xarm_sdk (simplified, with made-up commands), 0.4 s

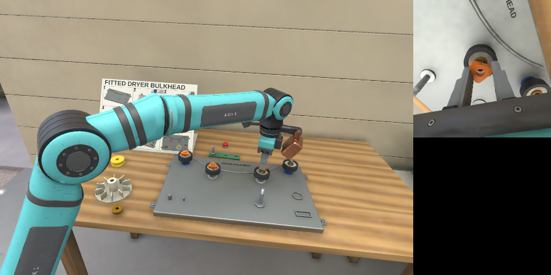R 748 -438 94, 0 0 -100, 100 9 0, 28. Camera 29 -547 595, 78 36 -50, 44 -90 4
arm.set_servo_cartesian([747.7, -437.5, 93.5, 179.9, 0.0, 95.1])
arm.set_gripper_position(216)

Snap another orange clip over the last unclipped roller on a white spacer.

arm.set_servo_cartesian([747.1, -436.2, 84.0, 180.0, -0.1, 110.0])
arm.set_gripper_position(0)
